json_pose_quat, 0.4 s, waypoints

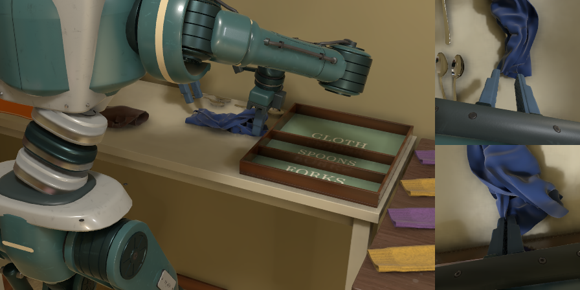R 465 -213 19, 1 17 -99, 100 -3 0, 3. L 503 -28 60, -4 -37 -93, -96 29 -8, 25. Base. Camera -886 -650 719, 82 33 -46, 38 -93 1
{"right": {"position": [0.465, -0.213, 0.019], "rotation": [0.057, -0.714, -0.695, -0.062], "gripper": 0.003}, "left": {"position": [0.503, -0.028, 0.060], "rotation": [0.127, 0.580, -0.792, 0.141], "gripper": 0.025}, "base": [0.000, 0.000, 0.000]}

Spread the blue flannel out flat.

{"right": {"position": [0.465, -0.213, 0.018]}, "left": {"position": [0.481, -0.065, 0.066], "rotation": [0.098, 0.637, -0.759, 0.093], "gripper": 0.032}}
